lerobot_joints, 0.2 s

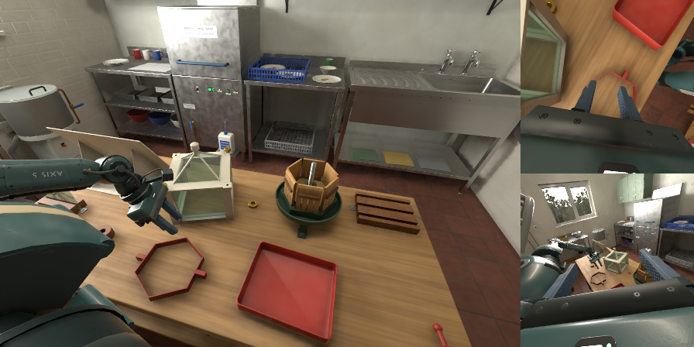R joints 47 35 24 129 -64 89 0, 310 -199 611, 27 96 -7, 96 -27 5, 110. L joints 77 101 -104 108 -71 49 -64, 330 445 169, 25 -36 -90, -84 -54 -2, 40. Torso joints 469. Base. Head 30 38. Camera 104 43 650, 68 39 -61, 50 -87 0
{"right_j1.pos": 46.6, "right_j2.pos": 34.9, "right_j3.pos": 24.4, "right_j4.pos": 128.7, "right_j5.pos": -64.2, "right_j6.pos": 89.1, "right_j7.pos": -0.2, "right_grip.pos": 100, "left_j1.pos": 77.2, "left_j2.pos": 101.2, "left_j3.pos": -103.7, "left_j4.pos": 108.0, "left_j5.pos": -70.9, "left_j6.pos": 48.9, "left_j7.pos": -63.9, "left_grip.pos": 36, "t1.pos": 468.9, "forward.pos": 0.0, "left.pos": 0.0, "turn_left.pos": 0.0, "pan.pos": 30.0, "tilt.pos": 37.9}

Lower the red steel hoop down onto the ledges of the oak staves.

{"right_j1.pos": 46.6, "right_j2.pos": 34.9, "right_j3.pos": 24.4, "right_j4.pos": 128.7, "right_j5.pos": -64.3, "right_j6.pos": 89.1, "right_j7.pos": -0.2, "right_grip.pos": 100, "left_j1.pos": 75.3, "left_j2.pos": 101.6, "left_j3.pos": -108.3, "left_j4.pos": 100.9, "left_j5.pos": -64.1, "left_j6.pos": 48.5, "left_j7.pos": -81.4, "left_grip.pos": 36, "t1.pos": 468.9, "forward.pos": 0.1, "left.pos": 0.1, "turn_left.pos": 0.0, "pan.pos": 29.9, "tilt.pos": 37.9}
